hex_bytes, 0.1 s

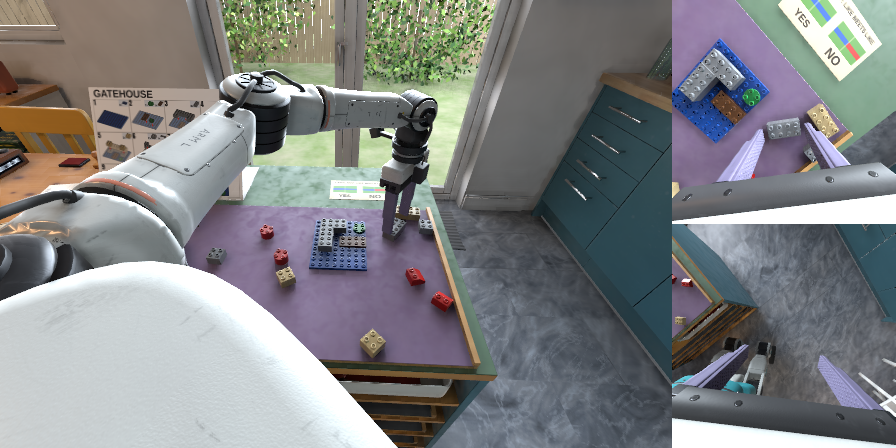R 396 156 -90, 0 100 0, 67 0 -74, 128. L 146 450 537, 0 100 0, 60 0 80, 74. Base. Head 48 41. Camera 503, 0 66 75, 100 0 0

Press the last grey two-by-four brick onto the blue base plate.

8008008008008008000008008008008008008006B7800800800800800
